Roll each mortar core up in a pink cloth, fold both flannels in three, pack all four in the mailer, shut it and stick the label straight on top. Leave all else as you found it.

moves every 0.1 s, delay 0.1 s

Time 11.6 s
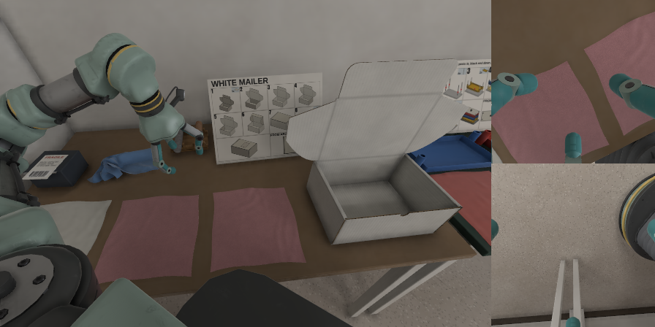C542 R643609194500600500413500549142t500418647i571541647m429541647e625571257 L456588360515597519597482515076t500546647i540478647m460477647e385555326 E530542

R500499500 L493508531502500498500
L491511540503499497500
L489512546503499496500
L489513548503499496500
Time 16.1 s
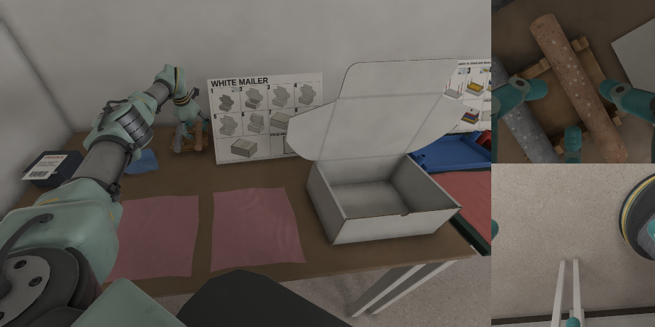C542 R643609194500600500413500549142t500418647i571541647m429541647e625571257 L445622440508596529598488515056t500536646i531482646m469482647e431565353 E530542

L501512499
L501508499
L500504498
hold
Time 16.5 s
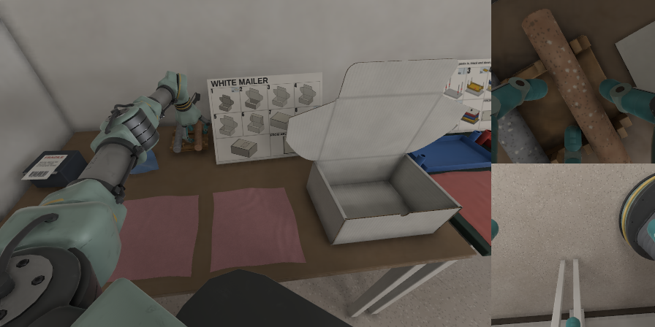C542 R643609194500600500413500549142t500418647i571541647m429541647e625571257 L445627441507596529598488515056t500536646i531482646m469482647e434567353 E530542

hold
hold
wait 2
L500498497
L500498496
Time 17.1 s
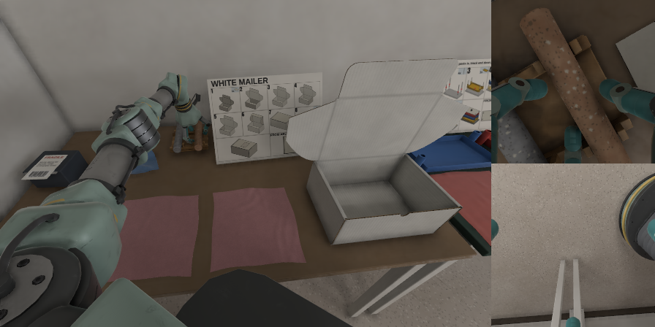C542 R643609194500600500413500549142t500418647i571541647m429541647e625571257 L445627441507595529598488515056t500536646i531482646m469482647e434568353 E530542

hold
hold
hold
Lt500496500i497502500m504503500
Lt500495500i496502500m505503500
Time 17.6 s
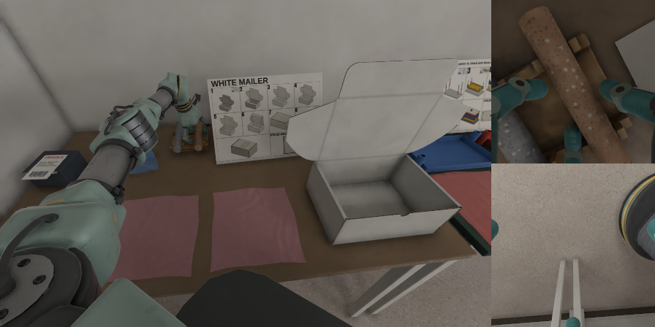C542 R643609194500600500413500549142t500418647i571541647m429541647e625571257 L445627440507595529598488515056t500536646i531482646m469482647e433568353 E530542

Li496502500m505503500
Lt500495500i496502500m505503500
Lt500495500i496502500m505503500
Lt500495500i496502500m505503500
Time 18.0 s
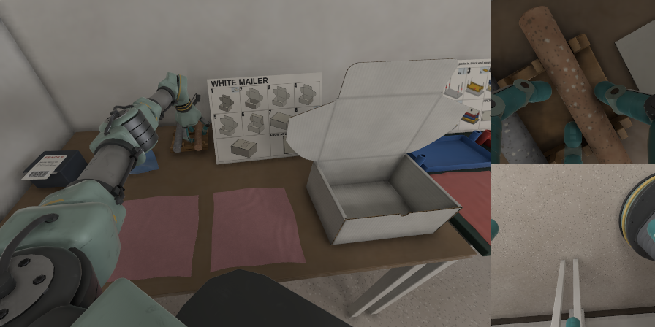C542 R643609194500600500413500549142t500418647i571541647m429541647e625571257 L445627440507595529598488515045t500531646i527484646m475485647e433568353 E530542

Lt500501500i496502500m505503500
Li496502500m500501499
Li496502500
Li496502500
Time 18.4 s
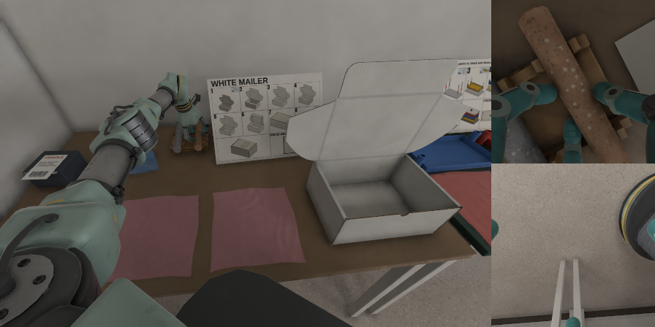C542 R643609194500600500413500549142t500418647i571541647m429541647e625571257 L445627440507595529598488515038t500530647i522487646m478487647e433568353 E530542

Li496503500
Li496503500
Lt500499500i500501500
Lt500492498i493505496m508505497
Lt500486495i486509492m516509493
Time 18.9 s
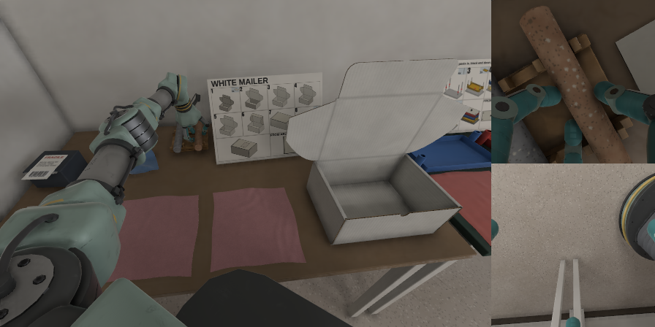C542 R643609194500600500413500549142t500418647i571541647m429541647e625571257 L445627440507595529598488515036t500531647i518489647m477487646e433568353 E530542

Lt500482493i481511489m520511490
Li486512491m514511492
Lt500481493i490513493m507511496
Li495514495m503510498
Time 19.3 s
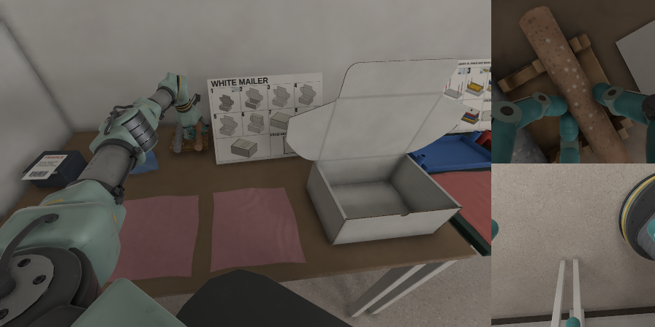C542 R643609194500600500413500549142t500418647i571541647m429541647e625571257 L445627440507595529598488515022t500529646i508489643m490489642e433568353 E530542

Lt500482493m502511497
Li496515494m502512496
hold
L500498498i497516495m501512497
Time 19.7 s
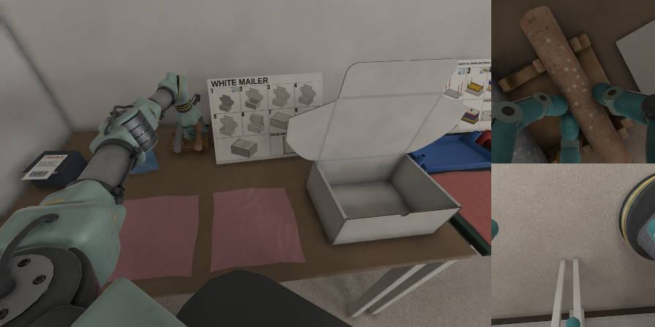C542 R643609194500600500413500549142t500418647i571541647m429541647e625571257 L445627440507595529598488515022t500529646i508490643m489490643e433568353 E530542

L500496498
L500492497i498517495m500512497
L500487496
L500482496
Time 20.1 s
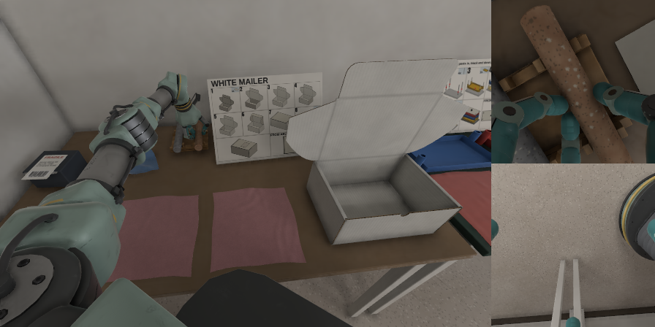C542 R643609194500600500413500549142t500418647i571541647m429541647e625571257 L445627440507596529598488515022t500530647i508491644m489490643e433568353 E530542

L500481495i500517495m499512497
L501480493
L500479488
L499478482t500480492i501516496m498512498
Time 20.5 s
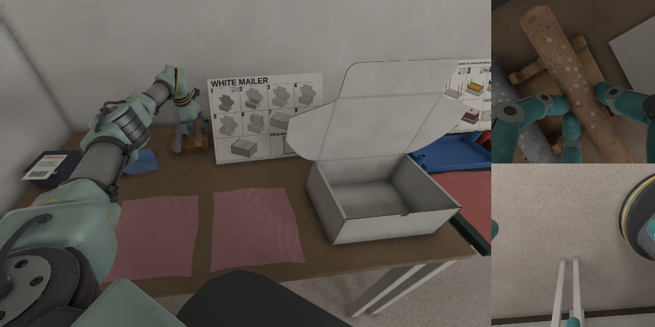C542 R643609194500600500413500549142t500418647i571541647m429541647e625571257 L445621439507595529598488515022t500530647i508491643m488491643e429565352 E530542

L499478474
L499479466
L499482460
L499484458
